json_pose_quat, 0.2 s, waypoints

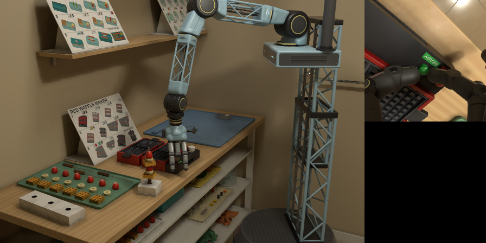R 642 330 57, -1 0 -100, -15 99 0, 9, tips 0 -20 158, 30 94 176, 0 13 160, -30 94 176. Camera 612 2224 825, 0 -96 -29, -100 0 0
{"arm": {"position": [0.642, 0.330, 0.057], "rotation": [0.006, 0.077, -0.997, 0.001], "gripper": 0.009, "thumb": [0.000, -0.020, 0.158], "index": [0.030, 0.094, 0.176], "middle": [0.000, 0.013, 0.160], "ring": [-0.030, 0.094, 0.176]}}

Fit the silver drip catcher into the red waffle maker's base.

{"arm": {"position": [0.640, 0.326, 0.074], "rotation": [0.007, 0.080, -0.997, 0.001], "gripper": 0.020, "thumb": [0.000, -0.025, 0.158], "index": [0.030, 0.110, 0.168], "middle": [0.000, 0.021, 0.160], "ring": [-0.030, 0.108, 0.168]}}
